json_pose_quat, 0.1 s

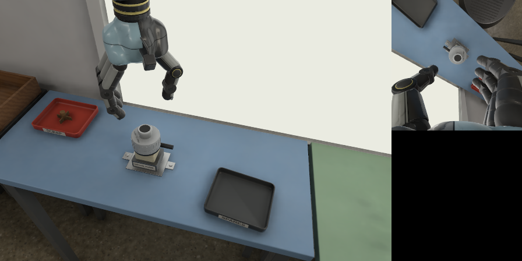R 514 -190 225, 1 0 -100, -23 97 0, 86, tips 0 -56 176, 30 53 178, 0 54 178, -30 53 178. Camera 39 -234 605, 69 -11 -72, -11 -99 5
{"arm": {"position": [0.514, -0.190, 0.225], "rotation": [0.003, -0.116, 0.993, -0.001], "gripper": 0.086, "thumb": [0.000, -0.056, 0.176], "index": [0.030, 0.053, 0.178], "middle": [0.000, 0.054, 0.178], "ring": [-0.030, 0.053, 0.178]}}

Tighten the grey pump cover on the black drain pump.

{"arm": {"position": [0.515, -0.190, 0.230], "rotation": [0.001, -0.115, 0.993, 0.001], "middle": [0.000, 0.053, 0.178]}}
